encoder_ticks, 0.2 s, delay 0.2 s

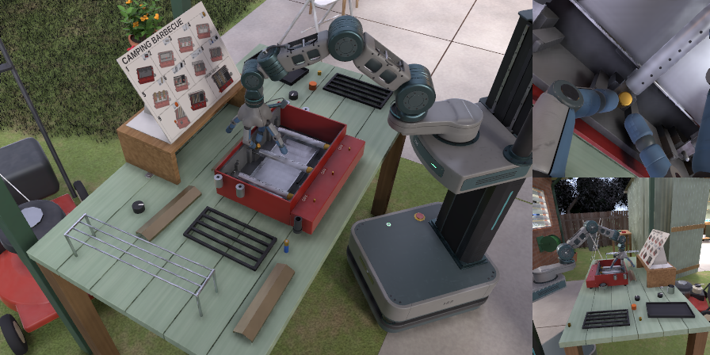R joints 13 9 46 78 0 57 -65, 661 -208 102, 0 1 -100, 73 69 0, 17, tips 0 -17 157, 108 0 150, 0 18 157, -108 0 150. Torso joints 586. Base. Camera 951 957 1167, -19 -67 -72, -96 28 -1
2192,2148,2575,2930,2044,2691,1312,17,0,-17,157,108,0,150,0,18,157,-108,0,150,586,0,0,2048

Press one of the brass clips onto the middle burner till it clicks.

2193,2147,2570,2924,2043,2701,1313,0,0,-4,150,118,0,142,0,0,147,-118,0,142,586,0,0,2048
